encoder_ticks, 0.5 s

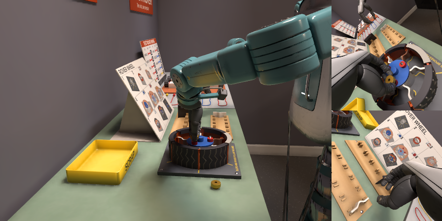R joints -12 47 19 125 57 -72 -5, 381 -374 108, 0 0 -100, 94 34 0, 24, tips 15 27 124, 24 66 125, 6 66 125. L joints 78 37 -94 94 98 -46 -40, 449 80 80, 0 1 -100, -3 100 1, 16, tips 15 -32 124, 24 -63 125, 6 -63 125. Torso joints 341. Base. Camera 421 888 387, 13 -95 -27, -99 -13 -2
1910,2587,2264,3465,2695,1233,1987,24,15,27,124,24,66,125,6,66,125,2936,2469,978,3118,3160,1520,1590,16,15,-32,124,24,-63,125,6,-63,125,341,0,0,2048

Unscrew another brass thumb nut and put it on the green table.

1910,2587,2264,3465,2694,1233,1987,24,15,27,124,24,66,125,6,66,125,2885,2511,988,3323,2563,1483,2495,1,17,-51,117,22,-54,122,5,-54,121,341,0,0,2048
